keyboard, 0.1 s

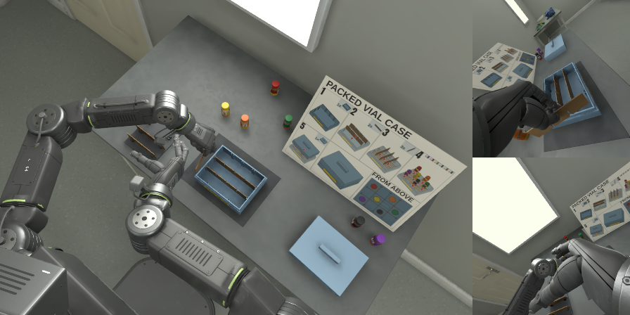R -172 712 305, -54 28 79, 84 27 47, 81, tips 13 -10 103, 18 89 104, 3 90 105, -11 90 102, -24 88 86. L -94 989 410, 0 100 -2, -94 1 35, 0, tips 13 -34 104, 20 -44 106, 6 -44 105, -8 -34 48, -18 -34 44. Base. Camera 1093, 0 93 37, 100 0 0

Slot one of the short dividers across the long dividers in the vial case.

L> d7 s6 e3 j1
